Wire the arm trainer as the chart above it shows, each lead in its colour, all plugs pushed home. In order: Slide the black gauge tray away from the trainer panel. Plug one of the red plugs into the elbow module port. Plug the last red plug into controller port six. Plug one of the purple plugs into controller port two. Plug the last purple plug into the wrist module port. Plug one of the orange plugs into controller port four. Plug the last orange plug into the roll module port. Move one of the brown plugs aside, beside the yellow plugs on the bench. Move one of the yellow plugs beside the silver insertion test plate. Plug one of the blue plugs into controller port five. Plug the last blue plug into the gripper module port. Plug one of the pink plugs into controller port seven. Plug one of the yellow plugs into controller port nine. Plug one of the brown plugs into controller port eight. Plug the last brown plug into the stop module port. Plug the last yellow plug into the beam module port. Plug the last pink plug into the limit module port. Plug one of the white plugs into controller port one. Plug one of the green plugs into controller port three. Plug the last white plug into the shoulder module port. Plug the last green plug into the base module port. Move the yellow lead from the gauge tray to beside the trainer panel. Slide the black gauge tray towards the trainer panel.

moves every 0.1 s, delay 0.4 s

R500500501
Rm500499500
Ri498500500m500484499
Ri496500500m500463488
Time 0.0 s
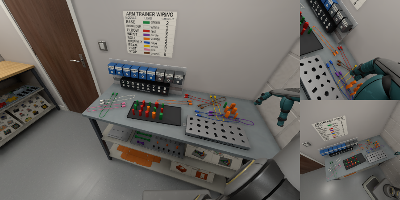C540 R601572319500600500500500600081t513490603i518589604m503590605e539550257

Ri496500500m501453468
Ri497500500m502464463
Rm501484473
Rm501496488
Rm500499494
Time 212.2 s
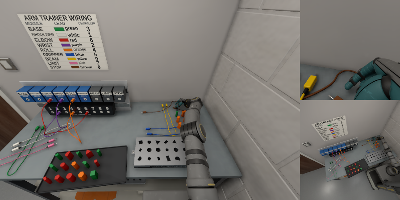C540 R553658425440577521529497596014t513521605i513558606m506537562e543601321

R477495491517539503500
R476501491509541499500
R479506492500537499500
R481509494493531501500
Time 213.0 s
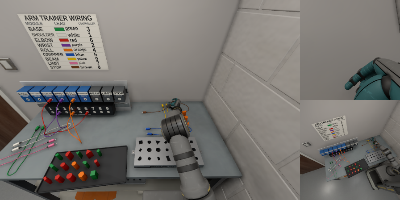C540 R542648423462544581579470553014t513521605i513558606m506537562e520588314

R480514499484511511500e516489504
R483515498485508511500e528484509
R487513497487505510500e528486509
R492508498491502507500e518492505
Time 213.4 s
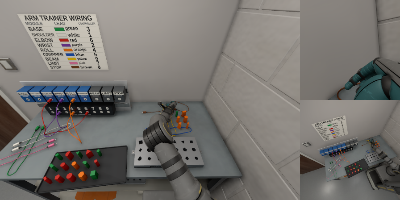C540 R538652422483554583592479533014t513521605i513558606m506537562e506593309

Re509497503
hold
hold
hold
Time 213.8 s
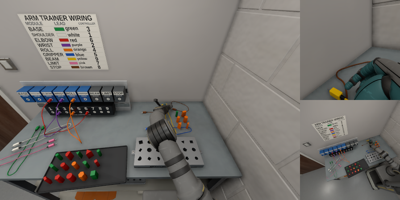C540 R531658421483565574597497525014t513521605i513558606m506537562e513589311

hold
hold
hold
hold
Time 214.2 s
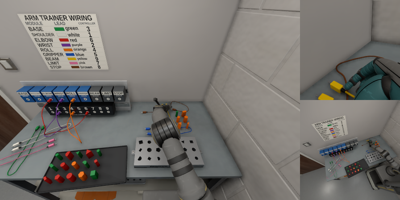C540 R530658421482567572597500525014t513521605i513558606m506537562e514589311

hold
hold
hold
hold
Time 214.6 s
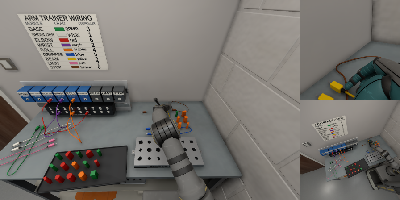C540 R530658421482567572597500525014t513521605i513558606m506537562e514589311

hold
hold
hold
hold
